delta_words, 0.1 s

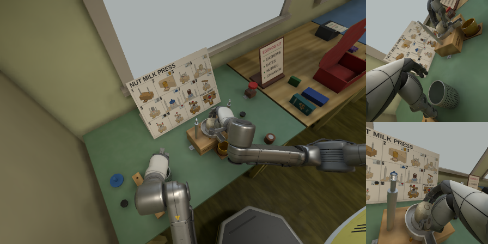R 84 666 444, -30 93 22, 8 -21 97, 48, tips 13 17 134, 26 82 135, 7 81 135, -11 47 60. L -139 686 244, -24 95 20, -15 16 -97, 94, tips 10 4 134, 25 -106 135, 7 -106 135, -11 -43 71. Base. Camera 789, -6 83 56, 100 7 0

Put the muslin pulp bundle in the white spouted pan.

R right 1 down 5 close 15t499512498i499495500m500495499r500500500 L right 0 open 1t500500500m500500500r500500500 B500500500
